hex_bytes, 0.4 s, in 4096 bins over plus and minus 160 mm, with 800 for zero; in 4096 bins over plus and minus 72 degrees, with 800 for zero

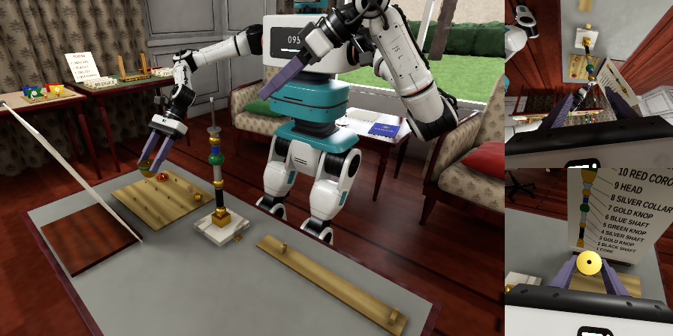R -339 421 798, -43 73 -54, -79 0 61, 56. L 43 153 671, -67 69 28, -38 0 -92, 80. Camera 604, -1 48 88, 100 1 0

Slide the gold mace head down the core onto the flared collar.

A635D846D8817FD773A3580080080080080080060E
